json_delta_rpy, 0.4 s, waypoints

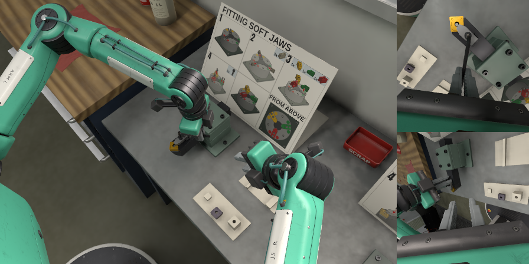R 657 -56 242, -18 69 -70, 16 -69 -71, 24. L 622 123 144, 1 1 -100, 70 71 1, 5. Base. Camera 485 -362 944, 14 52 -84, 88 -46 -13

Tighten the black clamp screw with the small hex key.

{"right": {"position": {"x": -1.0, "y": -0.6, "z": 0.4}, "rotation": {"roll": 0.1, "pitch": -0.1, "yaw": 0.1}}, "left": {"position": {"x": -25.4, "y": -17.5, "z": 0.0}, "rotation": {"roll": -0.8, "pitch": 0.7, "yaw": -19.2}, "grip": 0.00}, "base": {"forward": -0.2, "left": 0.1, "turn_left": 0.0}}
